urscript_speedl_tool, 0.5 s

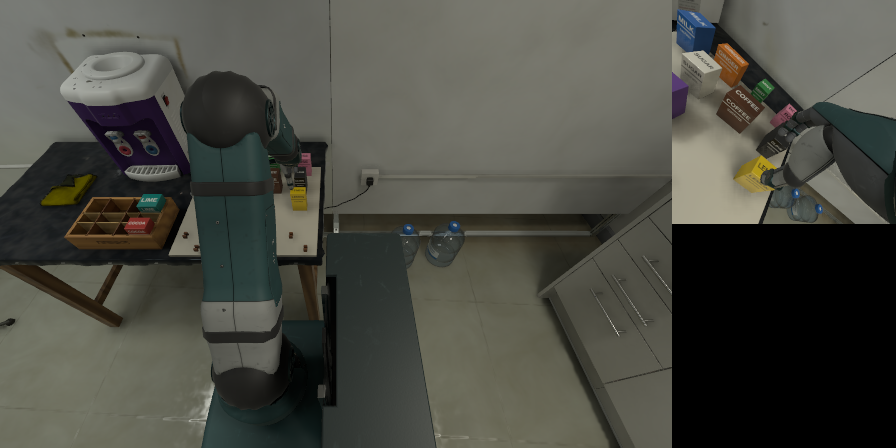R -141 630 680, 0 100 0, -1 0 100, 59, tips 15 10 125, 24 83 126, 6 84 126. Base. Head -90 52. Camera 1533, 0 79 61, 100 0 0

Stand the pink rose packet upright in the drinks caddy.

speedl(in_tool([0.000, 0.000, 0.000, 0.00, 0.00, 0.00]), a=5)
rq_move(98)
set_thumb([0.000, 0.000, 0.000])
set_index([0.000, 0.000, 0.000])
set_middle([0.000, 0.000, 0.000])
set_base([-0.023, 0.000, 0.000])
set_head([0.00, 0.00])
